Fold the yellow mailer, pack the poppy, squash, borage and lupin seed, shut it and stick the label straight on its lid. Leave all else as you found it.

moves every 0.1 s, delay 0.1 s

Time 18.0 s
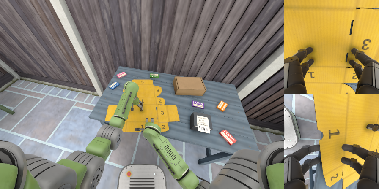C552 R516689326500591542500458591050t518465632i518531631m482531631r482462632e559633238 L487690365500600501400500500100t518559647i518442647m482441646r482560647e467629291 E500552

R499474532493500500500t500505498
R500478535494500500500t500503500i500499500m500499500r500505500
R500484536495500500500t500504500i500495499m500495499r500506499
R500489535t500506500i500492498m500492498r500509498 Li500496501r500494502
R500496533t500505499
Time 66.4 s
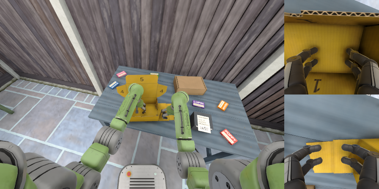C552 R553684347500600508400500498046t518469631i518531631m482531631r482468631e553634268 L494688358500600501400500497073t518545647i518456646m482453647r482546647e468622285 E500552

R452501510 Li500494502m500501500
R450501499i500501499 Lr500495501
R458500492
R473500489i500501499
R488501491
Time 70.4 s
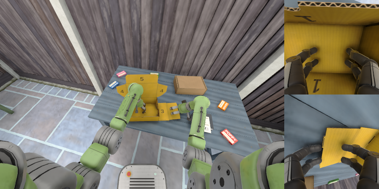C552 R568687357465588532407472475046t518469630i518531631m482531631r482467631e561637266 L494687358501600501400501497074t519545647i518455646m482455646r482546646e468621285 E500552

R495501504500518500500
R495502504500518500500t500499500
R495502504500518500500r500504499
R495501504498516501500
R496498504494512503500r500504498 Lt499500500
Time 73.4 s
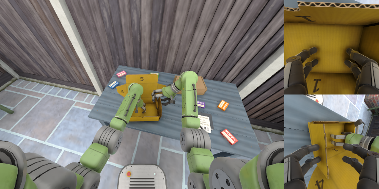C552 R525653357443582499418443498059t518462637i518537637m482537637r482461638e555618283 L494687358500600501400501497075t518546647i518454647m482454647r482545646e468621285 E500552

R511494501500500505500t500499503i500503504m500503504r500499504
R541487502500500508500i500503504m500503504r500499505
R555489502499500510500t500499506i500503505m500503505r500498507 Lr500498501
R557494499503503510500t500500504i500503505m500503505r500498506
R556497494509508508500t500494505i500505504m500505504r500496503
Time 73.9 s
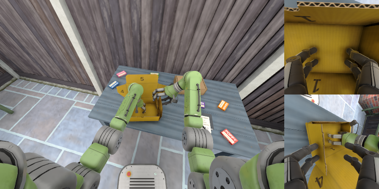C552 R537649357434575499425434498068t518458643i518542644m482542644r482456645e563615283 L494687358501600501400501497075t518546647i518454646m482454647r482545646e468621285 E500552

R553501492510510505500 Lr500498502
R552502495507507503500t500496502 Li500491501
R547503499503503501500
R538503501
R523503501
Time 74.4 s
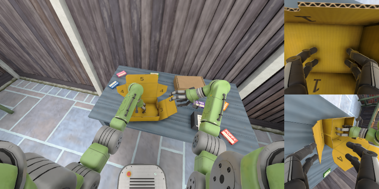C552 R563649355430569516430429498077t518453647i518547647m482547646r482453647e572617279 L494687358500600501400500497075t518546647i518454647m482454647r482545647e468621285 E500552

R510502501
hold
hold
Lr500498501
hold
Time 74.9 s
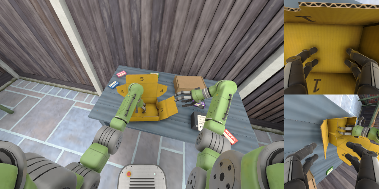C552 R567649355430570516429429498077t518453647i518547647m482547646r482453647e573616280 L494687358500600501400500497075t518546647i518455646m482454647r482546647e468621285 E500552

hold
R499501502
hold
Li500490501
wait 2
R512514502497497500500
R524526504493493500500
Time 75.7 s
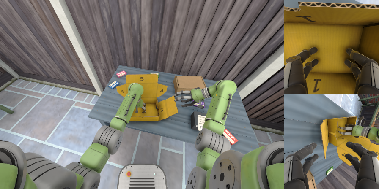C552 R567650355430570515429429498077t518453647i518547647m482547646r482453647e574616281 L494687358500600501400500497075t518546647i518455647m482454647r482546647e468621285 E500552

R531532505491491500500 Lr500498501
R530531505492492499500
R519531502495495499500
R507530501
R501530500
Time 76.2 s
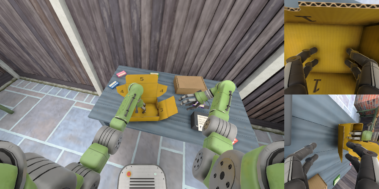C552 R579666356428570498430428498077t518453647i518547647m482547647r482453647e583614293 L494687358500600501400500497075t518546647i518455646m482454647r482546647e468621285 E500552

R497526501
R482512500 Lr500498501
R466496500
R463486497
R468485495 Li500489501
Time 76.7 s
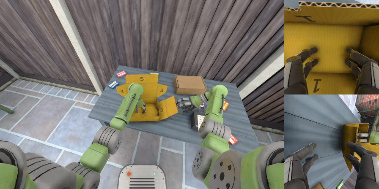C552 R571672356429571498429429498077t518453647i518547647m482547647r482453647e577619289 L494687358500600501400500497075t518546647i518455646m482454647r482546646e468621285 E500552

R473488495
R475491496
R475492497
R475493496
R472495496
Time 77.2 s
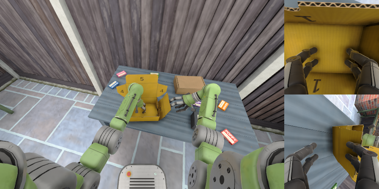C552 R557666353430571499429430498077t518453647i518546647m482547647r482453647e570620284 L494687358500600501400500497075t518546647i518454646m482454647r482546646e468621285 E500552

R469497495 Lm500501500
R467498495
R466499495
R465505495i500501500
R466512495
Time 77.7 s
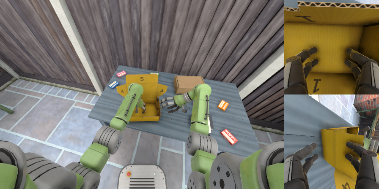C552 R541664350430571498429430498077t518453647i518546647m482546647r482453647e562623277 L494687358500600501400501497075t518546647i518454646m482454647r482546646e468621285 E500552

R474513496500500499500m500501500
R482510498500500497500i500502500
R487507499500500496500
R489507500500500496500i500500501m500499500
R491507500500500492500t500501500i500499500m500499500r500501500 Li500489501r500498502
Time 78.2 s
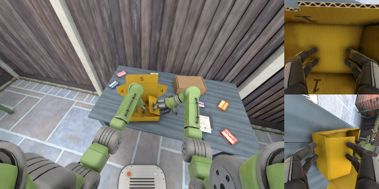C552 R531669348432574498426432498078t518453647i518547646m482547646r482453647e558626274 L494687358500600501400501497075t518546647i518454646m482454647r482546646e468621285 E500552

R492507500500500488500t501500500i500499500r500500499
R493506501500500486500t500504500i500494500m500494500r500506500
R494506501501500485500t500509499i500488499m500487499r500512499
R496506501500500487500t500517498i500477497m500477497r500523497
R497507501500500489500t500511499i500485499m500485499r500516499
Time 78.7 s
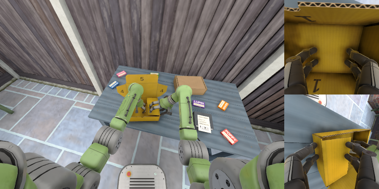C552 R528672348450586499414450498067t518457646i518540646m482540646r482458646e555626273 L494687358500600501400500497075t518546647i518454646m482455647r482545647e469621285 E500552

R497507501500500490500t500503500i500501501m500500501r500506500 Lr500499501
R495506501500500491500t500499500m500507501r500502500
R495507501500500491500
R496509501500500491500i500503500 Lr500498501
R498509501500500493500t500501500
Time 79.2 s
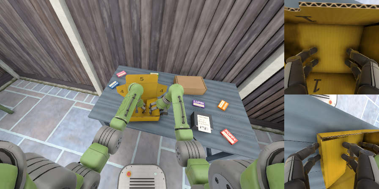C552 R528675348466594499406466498060t519461646i518537647m482536646r482461646e552627273 L494687358500600501400500497075t518546647i518455646m482455647r482546647e468621285 E500552

R499509500
R500509500500500498500i500499500m500499500
R501509500500500498500
R501508501500500498500m500498500
R501509501499500498500t500502499i500497499m500497498r500504500
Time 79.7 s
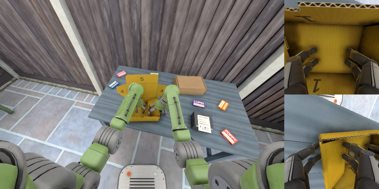C552 R528679348472596500404472498060t519461646i518537646m482537646r482462646e551628273 L494687358500600501400500497075t518546647i518454646m482455647r482545647e468621285 E500552

R502510500499500498500 Li500489501r500499501
R502510500i500497499
R502510499500500499500i500498499r500502499
R502510499t500501499r500502499
R503510499m500499499
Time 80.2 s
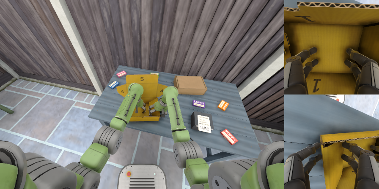C552 R529683348475597500403475498055t519463645i518535645m482534644r482465646e551629272 L494687358500600501400500497075t518546647i518454646m482455647r482545646e469621285 E500552

R504509500500500499500 Lr500500501
R505507501504501497500i500499499r500501499
R506505501507501495500
R507503501509502494500t500500499i500498499m500498499
R507502502509502494500t500501499i500497499m500497499r500502499
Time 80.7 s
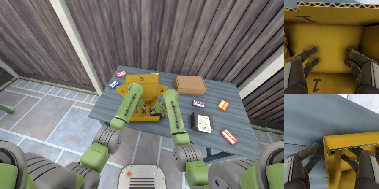C552 R531686348479598506402480497055t519464644i518535644m482534643r482467644e551632267 L494687358501600501400501497075t518546647i518454646m482455647r482545646e469621285 E500552

R505502501506501496500t500503499i500495499m500495499r500503499
Rt500504498i500493498m500494498r500504498
Ri500493498m500494498r500505498 Li500490501
Rt500503499i500492498m500493498r500505499 Lr500501501
Rt500503499i500492498m500494498r500505499
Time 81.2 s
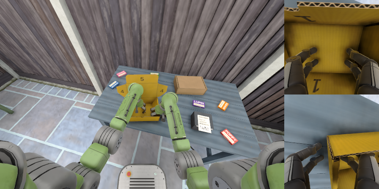C552 R533686348484598513401484497047t519468642i518531643m482530641r482472642e551633264 L494687358501600501400501497076t518546647i518454646m482455647r482545646e469621285 E500552

Rt500504498i500492497m500493497r500505498
Ri500493498m500494498r500505498
Rt500503499i500493498m500494498r500504498 Lr500501502
Rt500503499i500493497m500494497r500504498
Rt500503499i500492497m500493497r500504498
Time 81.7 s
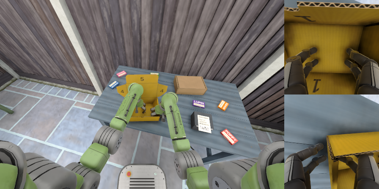C552 R533686348484598513401484497037t518473640i518526641m482525639r482478640e551633264 L494687358501600501400501497076t518546647i518454646m482455647r482545646e469621285 E500552

Rt500503498i500491496m500492497r500504498
Rt500504497i500489489m500490490r500506491
R502500501t500506491i500489487m500490488r500506489
Rt500507487i500487483m500487484r500508485 Lr500502501
Rt500510487i500484486m500485487r500511488
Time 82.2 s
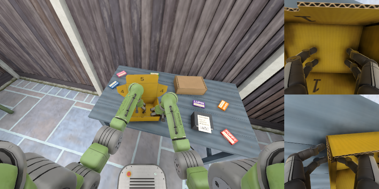C552 R532686348484598513401484498024t518480633i518520633m482520632r482483631e552633264 L494687358500600501400500497076t518546647i518454647m482455647r482545647e469621285 E500552

Rt500506492 Li500491501
Rt500505498i500487493m500487493
Rr500511495 Li500494501r500503501
Rm500490495r500510495
Rt500504500m500490495r500510495 Li500496501
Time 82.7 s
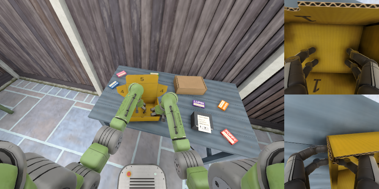C552 R533687348484598513401485498013t519485626i518514627m482514626r482486626e551633264 L494687358500600501400501497079t518546647i518450647m482455647r482546646e468621285 E500552

R500499501t500503499i500492495 Li500497501
Ri500492496r500510494 Li500498501
Li500499502
hold
Rr500510494 Li500500502r500501502
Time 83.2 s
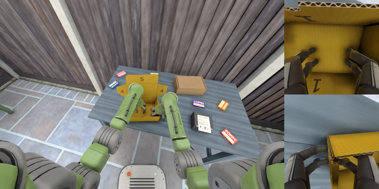C552 R533687348484598513401485497010t519486626i518512626m482512626r482486626e551633264 L494687358501600501400501497079t518546647i518451647m482455647r482546646e468621285 E500552

R499498501i500494496 Li500501502
Li500501501
Li500502501
Li500502501
Li500503501
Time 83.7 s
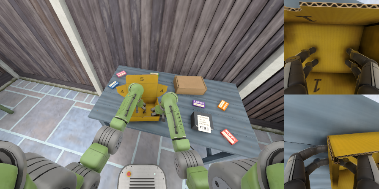C552 R533687348484598513401484498010t519486626i518511626m482512626r482486627e551633264 L494687358500600501400500497078t518546647i518452647m482455647r482547647e468621285 E500552

L497511495r500500501
Rr500510493 L497502495i500504501r500499501
Ri500495497 L497493495t500495497i500505500m500505495r500496498
R499498499t500502500 L499484496i500504500
Rt500511499i500487496m500484493r500517492 L501478498501501498500t500495494i500504497m500505493r500496496
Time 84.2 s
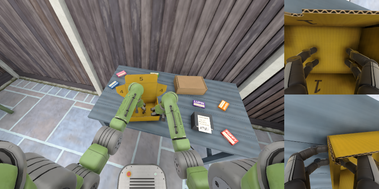C552 R533686347484598513401484498008t519486626i518511626m482512626r482487626e551633262 L494684356500600500400500497070t518542644i518455647m482459643r482543646e468620282 E500552

Ri500487495 L505477500502501496500t500496493i500505494m500504493r500495493
Rt500509498r500517492 L508480502502502494500t500496493i500505493m500504493r500495493
Rt500508496i500487493r500517490 L511482505503502492500t500496495i500504493m500505493r500496493
Rt500508495m500485491r500517488 L512485506504502491500t500497497i500504493m500505494r500496493
L514485506505503490500i500504493m500505496r500496493
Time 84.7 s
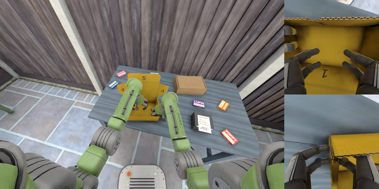C552 R533686347484598513401484498005t519489629i518510628m482510628r482489628e551633263 L499674358511599505401511500056t518535636i518463638m482467633r482536636e467618282 E500552

L515485505505503489500t500499499i500505494m500505498r500495495
L515485505505503488500t500499498i500505495m500504499r500495497
L515485506505503488500t500497496i500505497m500505500r500495499
Ri500488493m500486491 L515486506505503489500t500496496i500504498m500505499r500496499
L515486506505503489500t500496498i500505500m500505500r500494500
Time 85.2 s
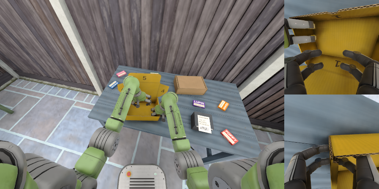C552 R533686347484598513401485498005t519489629i518510628m482510628r482489628e551633263 L507666362531594512405530507046t518532632i518470631m482473631r482529631e466618281 E500552

L515486506505503489500t500496499i500505500m500505500r500495500
L515486506505503488500i500505500m500505500r500495500
L515486506505503489500t500495500i500505500m500505500r500495500
L516488505504503490500t500495500i500505500m500505500r500495500
Rt500507495i500489494r500516488 L517491505503503492500t500495500i500505500m500505500r500495500
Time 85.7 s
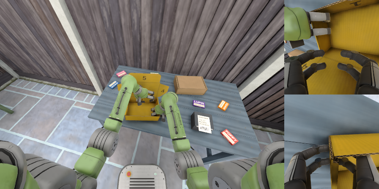C552 R533686347484598513401485498005t519489629i518510628m482510628r482489628e551633263 L516659365549586518413546515032t518526631i518477631m482481631r482521631e465619281 E500552

L518495504503502494500t500496500i500505500m500505500r500495500
L520499503502501496500t500496500i500505500m500505500r500495500
L521503502t500496500i500505500m500505500r500495500
L522504502t500495500i500505500m500505500r500495500
L522505501t500495500i500505500m500505500r500495500
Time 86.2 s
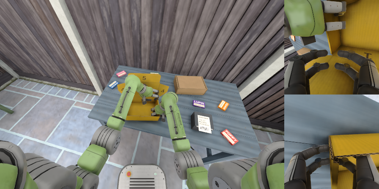C552 R533686347484598513401485498005t519489629i518510628m482510628r482489628e551633263 L527659368554582518416551518019t518519631i518484631m482488631r482514631e468619284 E500552

L522505501t500495500i500505500m500505500r500495500
L520506501t500495500i500505500m500505500r500495500
L518504501t500495500i500505500m500505500r500495500
L514503501t500495500i500505500m500504500r500495500
L510502500t500495500i500505500r500495500
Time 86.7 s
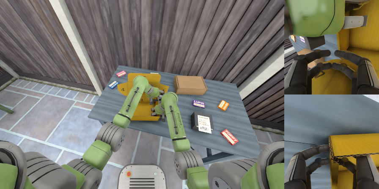C552 R533686347484598513401485498005t519489629i518510628m482510628r482489628e551633263 L537662369554582518416551518004t518512631i518491631m482494631r482508631e472618286 E500552

L505504500t500495500i500505500
L501508499t500495499i500503500
L499511499t500500499i500501499r500497498
L499513499t500498498i500504497m500506497r500494496
L499512499
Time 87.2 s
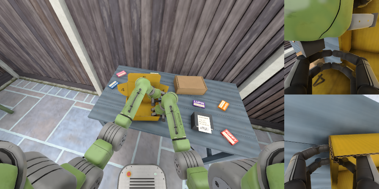C552 R533686347484598513401485498005t519489629i518510628m482510628r482489628e551633263 L538667369554582518416551518000t518508631i518495631m482494632r482506632e473619287 E500552

L498512499i500504498
Rt500504498i500493498m500490495r500513491 L496512498t500496498i500507496m500508495r500491495
Rt500503498i500496499m500492496r500510492 L495516498500500500500t500493496i500515491m500516489r500484489
Rt500501500i500498500m500496498r500505497 L495517498t500489493i500522484m500522482r500478482
Rt500500499i500499499m500499499r500501500 Lt500491493i500522485
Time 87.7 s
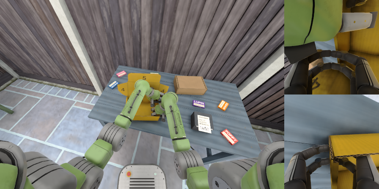C552 R533686348484598513401484498006t519489629i518511630m482511629r482489628e551633264 L537669370555582519416552518000t518504627i518493629m482495631r482506631e473620287 E500552

Rt500499500i500500499m500500499r500499500 L498516498m500521483
Rt500498500i500501499m500501499r500498501 L499518498t500492494i500521487m500519484r500480484
Rt500499500i500499499m500499499r500499500 L498520497m500520484
Ri500500499m500500499r500499500 L497523497r500479484
Rt500495500i500505499m500505499r500495500 L498524497
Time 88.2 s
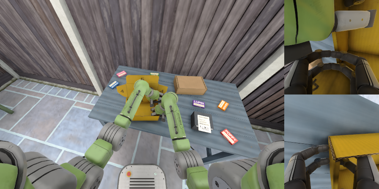C552 R533686348484598513401484497009t519487629i518512629m482512629r482487629e551633265 L536670371554582520416551518000t518503626i518493627m482495630r482505630e473620289 E500552

Rt500493501i500509500m500509500r500493501 Lt501492495i500522488m500521484
Rt500493501i500509501m500510501
Rt500496501m500505502r500496501 L499523497
Rt500498501i500502501r500497501 Lt500491496i500523489r500478484
Rr500498501
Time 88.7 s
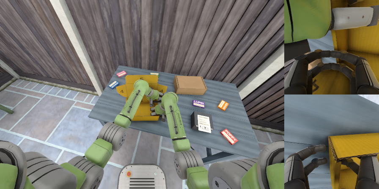C552 R533686348484598513401484497026t519479630i518521630m482521630r482480630e551633265 L536670371554582519416551518000t518502626i518492627m482495630r482505630e473620289 E500552

Ri500500501
hold
Li500524488
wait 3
R501501502
R502502503
hold
R501502502
hold
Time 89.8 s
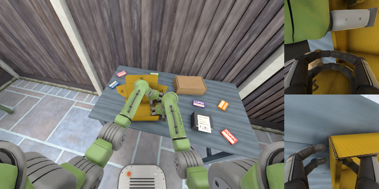C552 R533686349484598513401484497026t519479631i518521631m482521630r482479630e551633265 L536670371554582519416551518000t518502627i518492628m482495630r482505630e473620289 E500552

hold
L501508497t500494496i500521490m500519487r500481486
L502493497499501500500t500506502i500505498m500503495r500497495
L500481497500501500500t500521504i500484503m500482501r500518501
L494473496500500501500t500506503i500493502m500492501r500505501
L484476491499499504500t500505502i500493502m500492502r500507502
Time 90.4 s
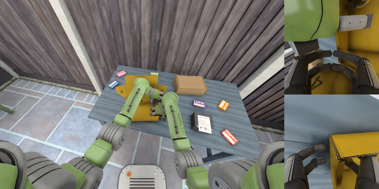C552 R533686347484598513401484498026t519479631i518521631m482521630r482479630e551633262 L535664368553583518415550518014t518517631i518486630m482486630r482514630e472618286 E500552

L476484488497498507500t500504499i500494500m500494500r500506500
L470492488496496509500t500512500i500489500m500489500r500512500
Re500499501 L465498488494496510500t500516501i500484500m500484500r500517500e493500495
L463501487494496510500t500516505i500482507m500482507r500519507e493500495
L463501487494496511500t500514510i500481514m500481514r500517512
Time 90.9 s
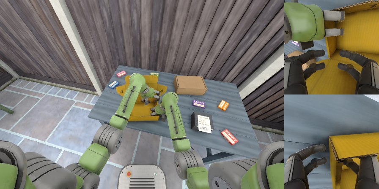C552 R533687348484598513401484497026t519479631i518521631m482521630r482479630e551633263 L519660363539591514408538509043t518530633i518471632m482471632r482529632e469617283 E500552

L463501486494495511500t500514513i500486513m500487513r500513513
L464502486494495512500t500510511i500492509m500492509r500508509
L466505487494497513500t500505506i500496504m500495504r500506505
R500499499499500500500t500497500i500503500m500503500r500497500 L468511489494498514500m500497502r500503502
R499495501494500502500t500495500i500505500m500505500r500495500e500501515 L473518492494498515500e500497501
